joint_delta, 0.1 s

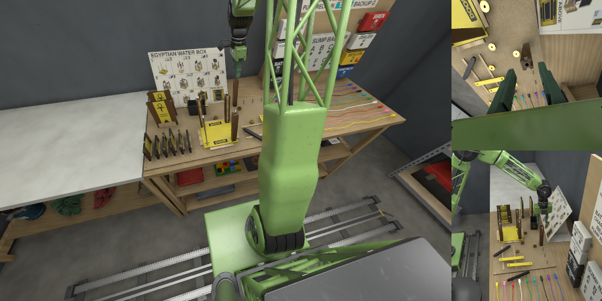R joints 6 23 104 0 52 -96, 764 -74 197, 0 0 -100, 100 0 0, 42. Torso joints 546. Camera 11 177 599, 57 -15 -81, -25 -97 0

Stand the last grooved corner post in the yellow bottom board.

R500501502500497500500
